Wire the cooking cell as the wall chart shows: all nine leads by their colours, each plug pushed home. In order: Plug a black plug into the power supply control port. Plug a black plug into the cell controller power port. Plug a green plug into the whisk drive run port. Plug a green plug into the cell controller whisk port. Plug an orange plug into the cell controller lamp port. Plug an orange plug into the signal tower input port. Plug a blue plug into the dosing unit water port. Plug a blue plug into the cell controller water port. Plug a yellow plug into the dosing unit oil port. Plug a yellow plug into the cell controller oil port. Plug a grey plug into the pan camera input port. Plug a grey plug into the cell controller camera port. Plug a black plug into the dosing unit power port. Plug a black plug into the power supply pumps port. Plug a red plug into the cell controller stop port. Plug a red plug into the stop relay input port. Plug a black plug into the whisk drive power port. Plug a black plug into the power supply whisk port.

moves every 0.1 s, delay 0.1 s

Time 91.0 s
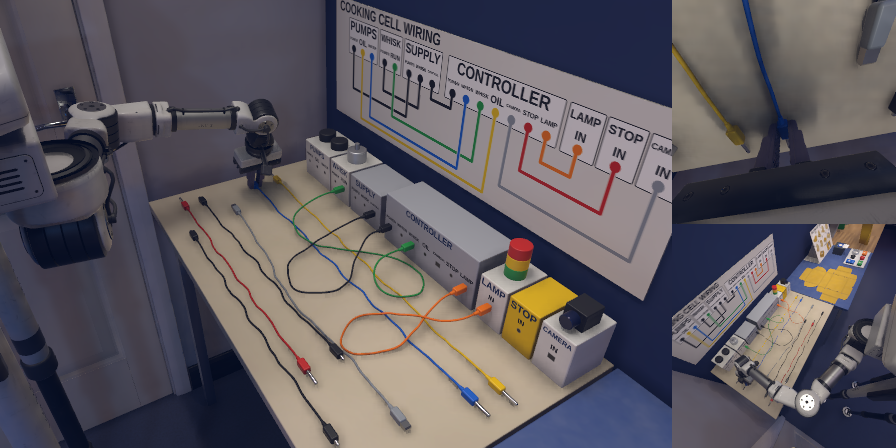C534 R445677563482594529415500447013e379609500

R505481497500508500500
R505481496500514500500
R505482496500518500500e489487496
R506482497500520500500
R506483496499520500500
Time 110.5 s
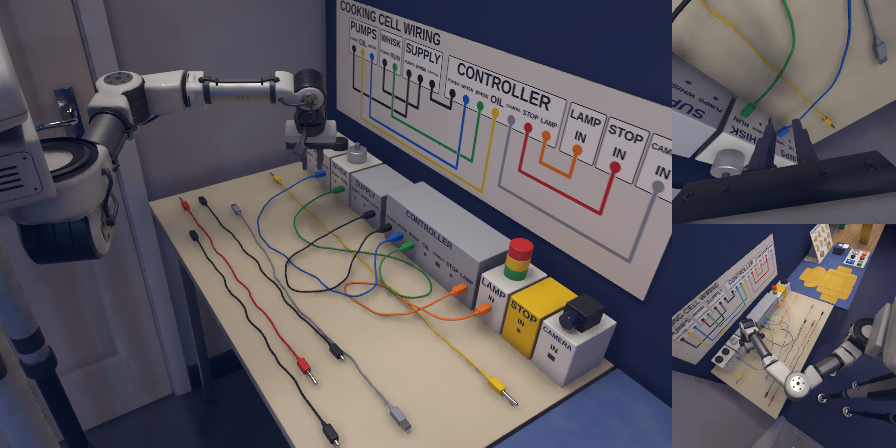C534 R481652543498594534400500492024e395596502

R472503534500481500500
R473507533500481500500
R474514532501480500500
R476518530501481500500
R481519524500484500500e505508501
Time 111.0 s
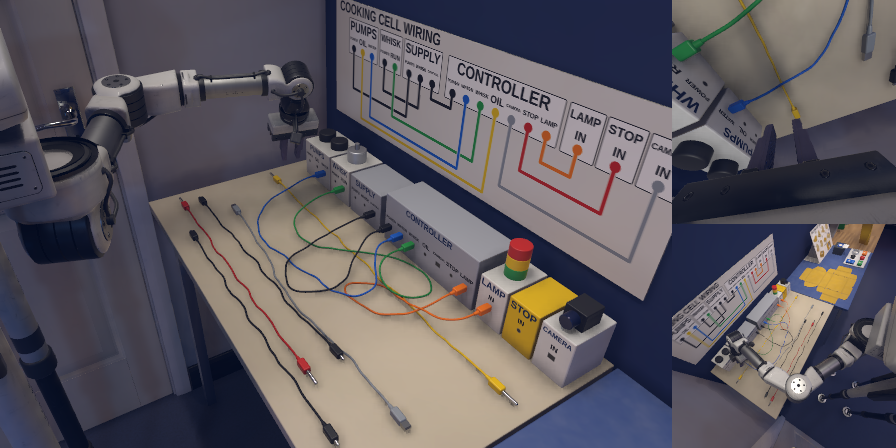C534 R467656560486594531409500458024e395599503

R486517517500488500500
R490513511500493500500
R493510508
R496505505
R499502502501500500500
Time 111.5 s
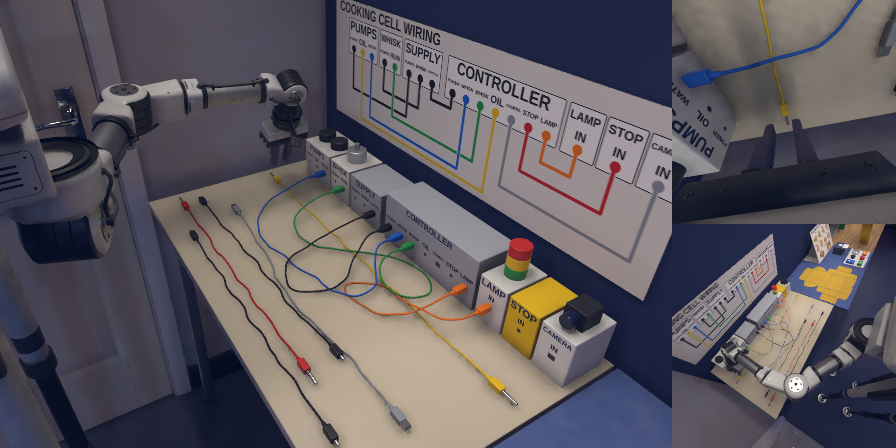C534 R461663568482594528417500445024e396602503

hold
hold
hold
R499508500500501500500
R498516500500502500500
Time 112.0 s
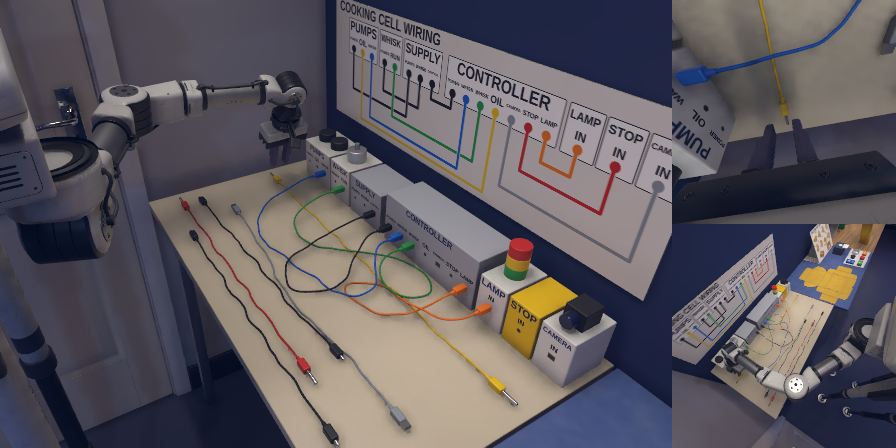C534 R461664568482594528417501445024e396603503

R497523501500502500500
R498525502500503500500
R498523504
R497518504
R498512504e501504500
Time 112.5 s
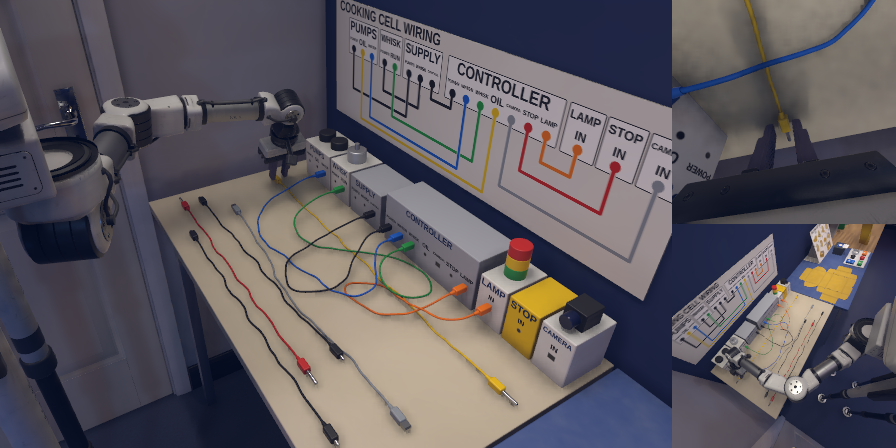C534 R459676569483594529415501448024e395609503

R498508503e503501501
hold
R500501500
hold
R500500500500500500476
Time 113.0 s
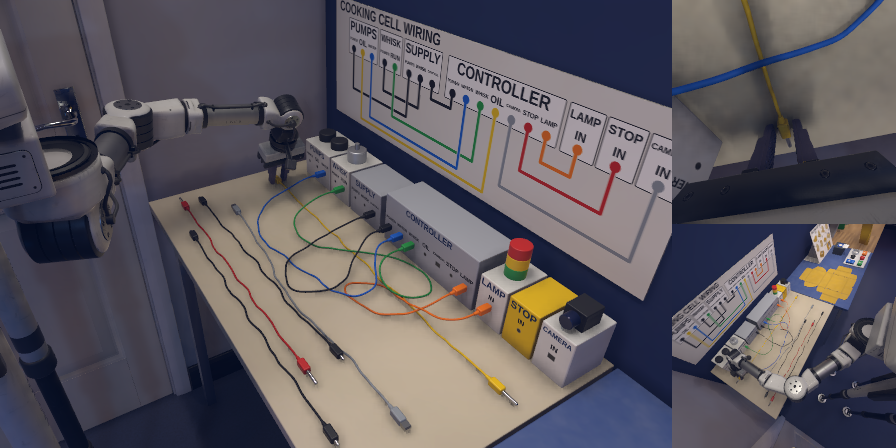C534 R459678570483594529415501448024e395609503

hold
hold
hold
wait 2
R500499500
R499492497500502500500
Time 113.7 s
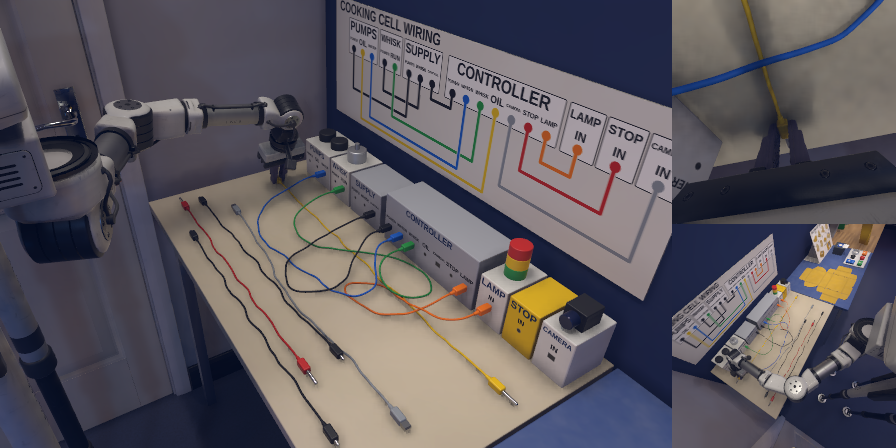C534 R459678570483594529415501448013e396609503

R499486494500505500500
R499485494500511500500
R498488496499516500500
R499490497499519500500
R499491496500520500500e483491497
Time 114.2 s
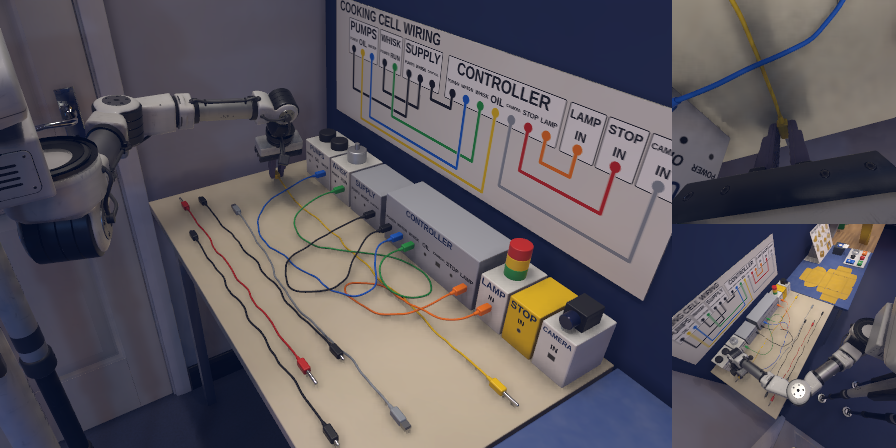C534 R458672568488594531407501464013e388606502

R500491496500520500500
R499491496500520500500
R500490497500520500500
R501491496500520500500
R502491496499520500500
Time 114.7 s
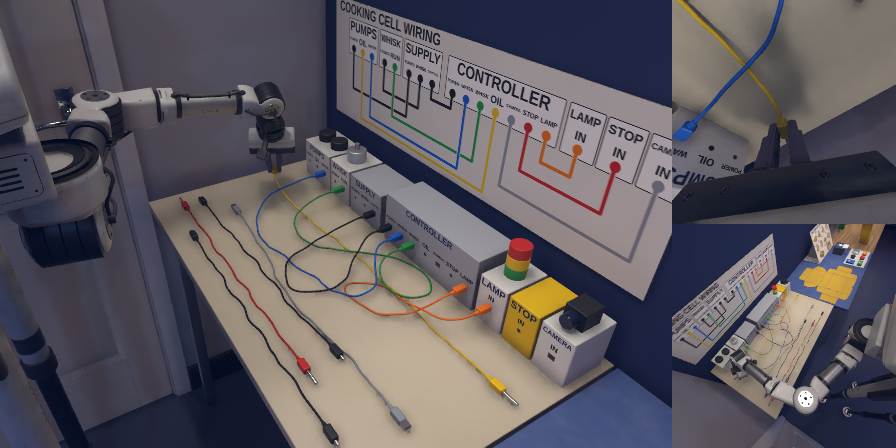C534 R458667566501594534400501500013e380604501

R503492496500519500500e489497497
R505493497500519500500e493495498
R507494497500520500500
R508497499500520500500
R510499499500520500500
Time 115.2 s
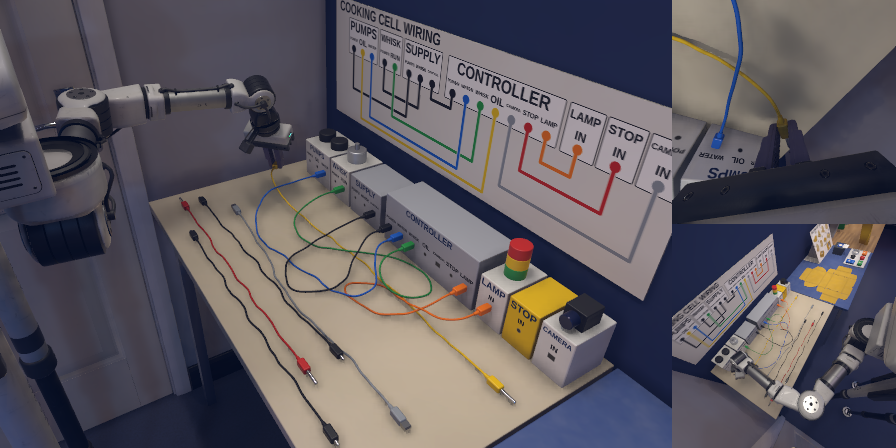C534 R461663564513594532406500535013e376603500

R510501500500520500500
R510502501500520500500
R510504501500520500500e503506501
R510505501500520500500
R509505501500520500500
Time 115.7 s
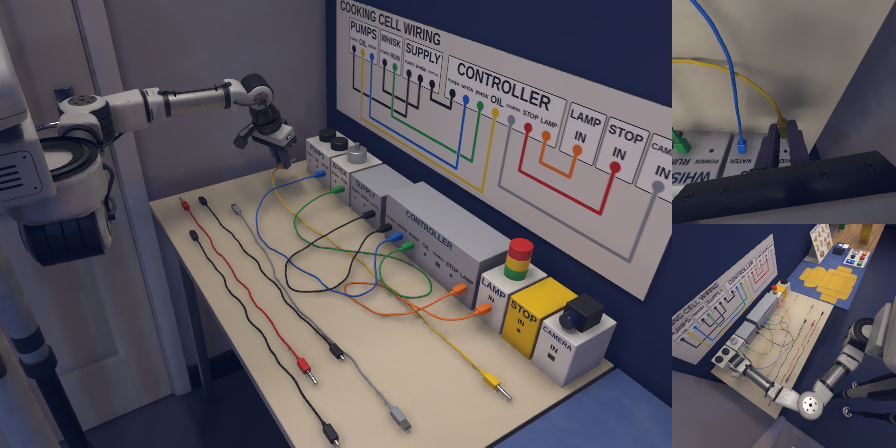C534 R466664565523594526425500566013e378606500

R508505501500519500500
R508505501500516499500
R507504501500513499500
R508505502500507500500e508501502
R508505502
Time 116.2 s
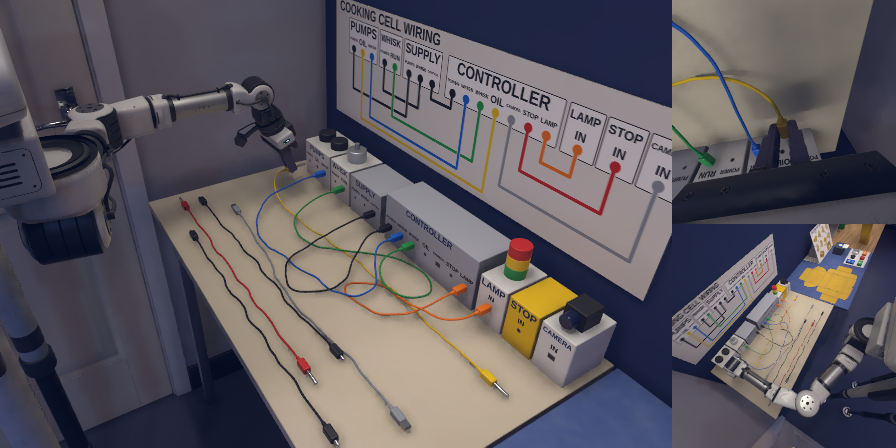C534 R470666565530593519447500585013e381610501

R506503501
R503501501
hold
hold
hold
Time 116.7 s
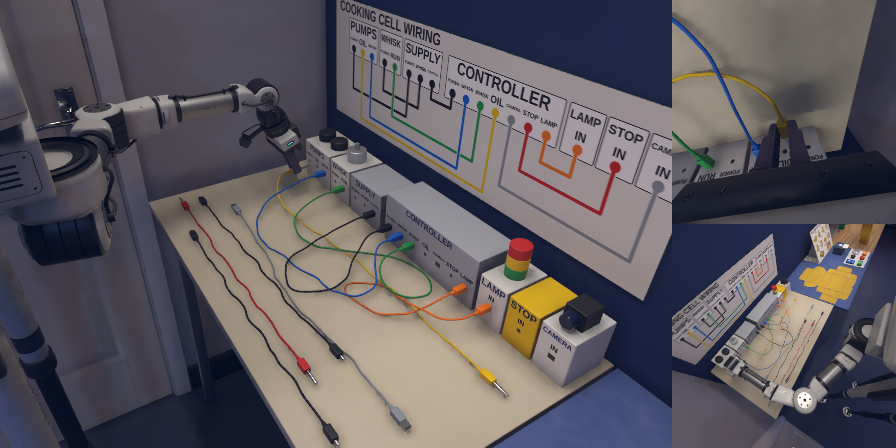C534 R472668566530594519447500585013e383610501

R504500497
R509500496
R510501497
R509501501
R507500503
R507500504
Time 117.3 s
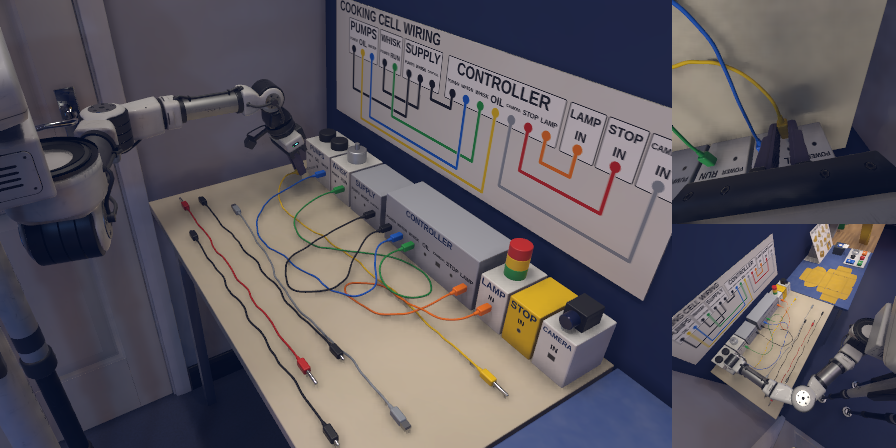C534 R476668565530594518447500585013e386611502

R508500504501500499500
R511501505
R512500507501500499500
R512500507
R512500507
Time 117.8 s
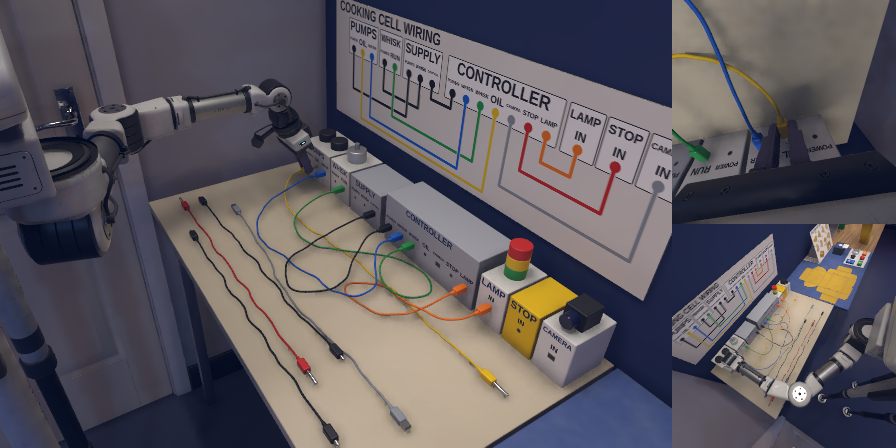C534 R481668568531593519447500585013e392611503

R512500506
R511500506
R509500505e507498500
R508500504e507499501
Re504500500
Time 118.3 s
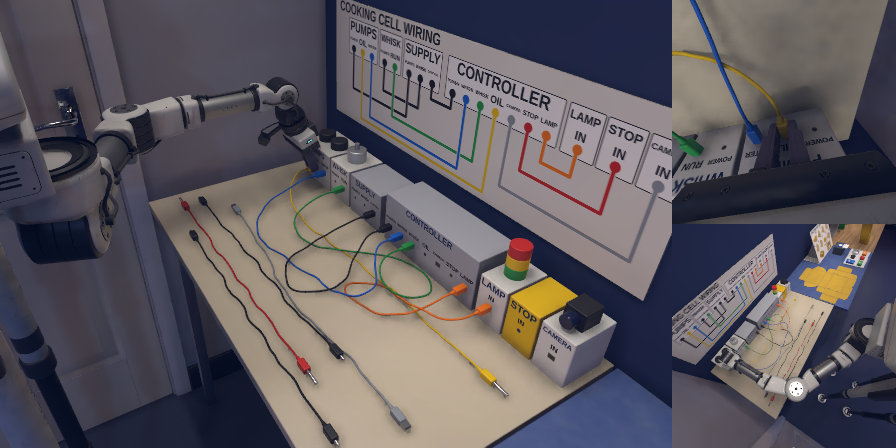C534 R483668569530594518447500585013e396611503

hold
hold
R504500502
R501501500501500498515
R500501499501500498511
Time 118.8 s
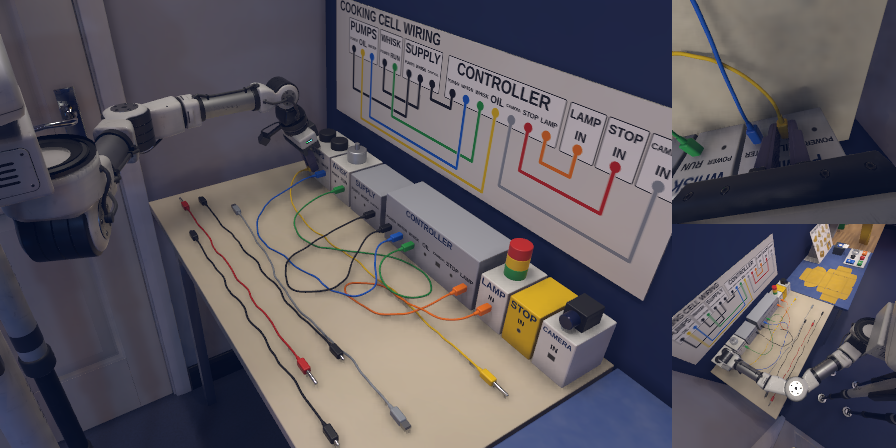C534 R483668569530594518447500585013e395611503

hold
hold
hold
hold
R499498500
